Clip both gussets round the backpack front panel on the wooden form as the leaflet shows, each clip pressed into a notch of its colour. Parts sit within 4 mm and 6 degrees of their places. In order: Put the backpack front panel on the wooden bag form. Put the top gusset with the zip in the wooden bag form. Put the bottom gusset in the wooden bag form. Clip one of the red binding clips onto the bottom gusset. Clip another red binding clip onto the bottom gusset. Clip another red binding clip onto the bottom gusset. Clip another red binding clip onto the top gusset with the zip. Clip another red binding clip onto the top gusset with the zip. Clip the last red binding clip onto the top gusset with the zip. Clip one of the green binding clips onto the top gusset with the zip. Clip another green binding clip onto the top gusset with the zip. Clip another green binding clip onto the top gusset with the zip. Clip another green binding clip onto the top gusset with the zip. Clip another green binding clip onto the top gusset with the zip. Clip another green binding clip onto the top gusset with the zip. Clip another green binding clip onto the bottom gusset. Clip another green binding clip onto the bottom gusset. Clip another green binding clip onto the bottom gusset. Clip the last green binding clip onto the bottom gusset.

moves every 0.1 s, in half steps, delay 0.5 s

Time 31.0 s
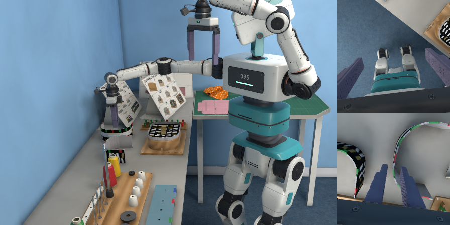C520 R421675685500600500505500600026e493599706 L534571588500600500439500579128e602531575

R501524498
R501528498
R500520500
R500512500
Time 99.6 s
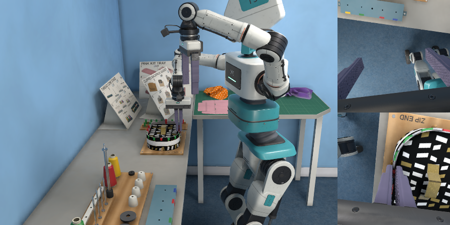C520 R508677664499600501401499511007e517592736 L517586544500600500483500599128e584549527

hold
R498502499
R498506499
R499508502
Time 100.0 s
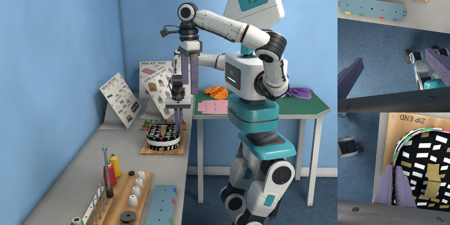C520 R508676664500600500401500511007e518592737 L517586544500600500483500599128e583549528

R499506502500500500514
hold
hold
R500502500
R500500500
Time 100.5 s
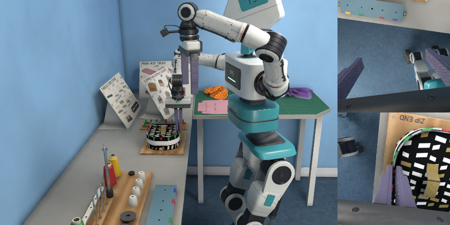C520 R508676664500600500401500511007e518592736 L517586544500600500483500599128e584549528

R500492500
R502482501500504500500
R502476510500512500500
R501474521500520500500
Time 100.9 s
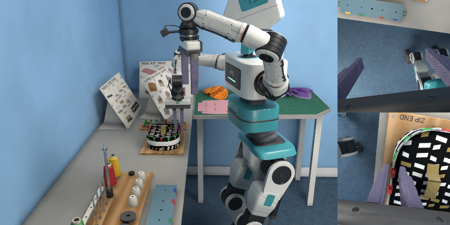C520 R508677664500600500401500511021e518592737 L517586544500600500483500599128e584549528

R505480537500528500500e523486535
R506490554500534500500e533490548
R507498561500536500500
R506500562500536500500
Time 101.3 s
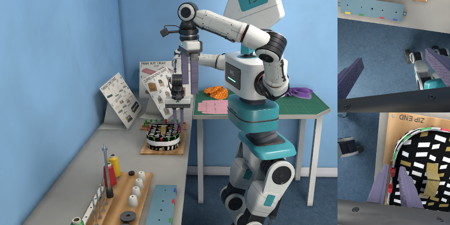C520 R508675664500600500401500512021e518591737 L517586544500600500483500599128e584549528

R506500562501538498500
R507500561501538498500
R506500562500536500500
R506502562502536501500
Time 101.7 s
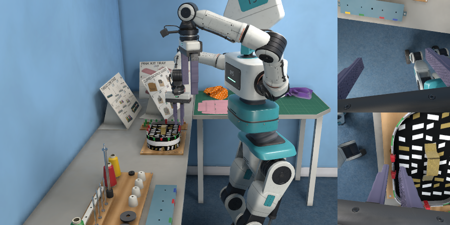C520 R509671672500600500405500532021e523589745 L517586544500600500483500599128e583549528

R506502562503536499500
R507504561501536498500
R507510561500536500500
R507516561500536500500
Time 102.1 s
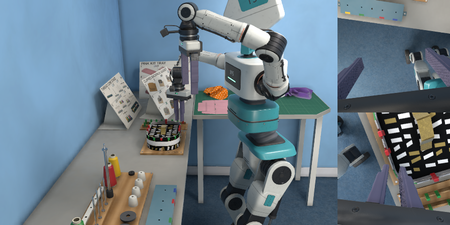C520 R510671686500600500419500558021e533591757 L517586544500600500483500599128e584549528

R506520558502536501500
R505524555502538501500
R505526555500538500500
R506526558501536498500
